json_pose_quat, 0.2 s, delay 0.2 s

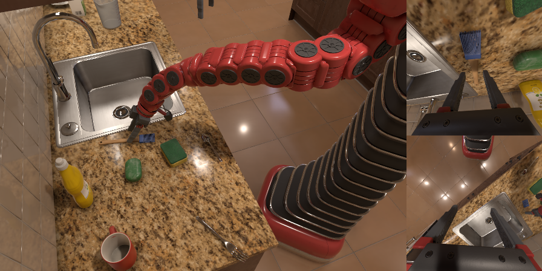R 632 4 1248, 0 0 -100, 0 100 0, 80. L 746 421 948, 45 27 -85, -52 85 -1, 42. Camera 226 909 1784, 26 -56 -79, -91 -42 0
{"right": {"position": [0.632, 0.004, 1.248], "rotation": [0.001, 0.000, -1.000, 0.000], "gripper": 0.080}, "left": {"position": [0.746, 0.421, 0.948], "rotation": [0.262, -0.262, 0.926, 0.071], "gripper": 0.042}}

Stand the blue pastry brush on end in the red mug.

{"left": {"position": [0.749, 0.427, 0.926], "rotation": [0.264, -0.262, 0.925, 0.074]}}
